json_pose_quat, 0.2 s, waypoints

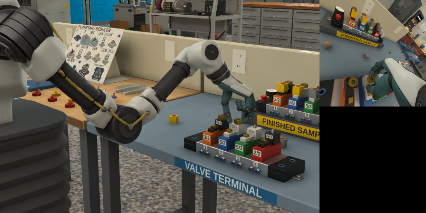R 597 -327 114, 0 0 -100, 82 -58 0, 28, tips 16 25 124, 24 69 125, 7 69 126, -10 41 64, -22 40 58. Base. Camera -461 -1141 513, 65 71 -26, 73 -68 -1
{"arm": {"position": [0.597, -0.327, 0.114], "rotation": [0.000, -0.888, -0.460, 0.001], "gripper": 0.028, "thumb": [0.016, 0.025, 0.124], "index": [0.024, 0.069, 0.125], "middle": [0.007, 0.069, 0.126], "ring": [-0.010, 0.041, 0.064], "little": [-0.022, 0.040, 0.058]}, "base": [0.000, 0.000, 0.000]}

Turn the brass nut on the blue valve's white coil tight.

{"arm": {"position": [0.597, -0.328, 0.114], "rotation": [0.001, -0.758, -0.652, 0.001], "thumb": [0.015, 0.025, 0.124], "index": [0.024, 0.068, 0.125], "ring": [-0.010, 0.041, 0.065]}}
